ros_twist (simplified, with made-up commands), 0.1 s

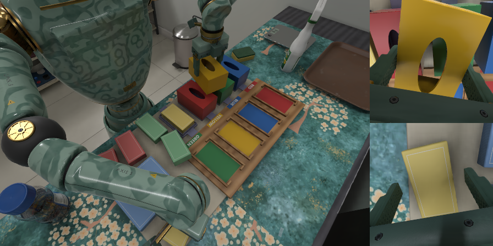R 655 -200 63, 3 -14 -99, -96 -28 1, 89. L 375 219 164, -1 0 -100, 29 96 -1, 82. Base. Camera 701 -209 609, -41 38 -83, 71 71 -2

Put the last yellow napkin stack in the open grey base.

right_twist: {linear: {x: -0.007, y: 0.030, z: -0.028}, angular: {x: 0.00, y: 0.00, z: 0.00}}
right_gripper: {position: 0.089}
left_twist: {linear: {x: 0.000, y: 0.000, z: 0.000}, angular: {x: 0.00, y: 0.00, z: 0.00}}
left_gripper: {position: 0.072}
cmd_vel: {linear: {x: 0.000, y: 0.000}, angular: {z: 0.00}}
